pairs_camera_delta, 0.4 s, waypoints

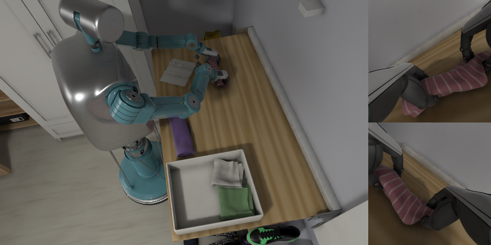R 209 -235 1456, 7 35 93, 95 -31 4, 21, tips 15 30 124, 21 64 125, 4 67 125. L 177 -346 1528, 18 66 73, -95 31 -5, 25, tips 15 -28 124, 21 -66 125, 4 -69 125. Base. Camera 1915, -11 -54 -84

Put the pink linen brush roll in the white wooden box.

R: position x=-1 y=-7 z=-10 rotation rx=+0.3 ry=-0.1 rz=+0.6 grip=-1 thumb thumb_x=+0 thumb_y=+0 thumb_z=+0 index index_x=+0 index_y=-1 index_z=+0 middle middle_x=+0 middle_y=+0 middle_z=+0 | L: position x=-2 y=-5 z=-9 rotation rx=+0.5 ry=+0.2 rz=+0.2 grip=-8 thumb thumb_x=+1 thumb_y=-5 thumb_z=-1 index index_x=+0 index_y=+3 index_z=+0 middle middle_x=+0 middle_y=+3 middle_z=+0 | base forward=+0 left=+0 turn_left=+0.0
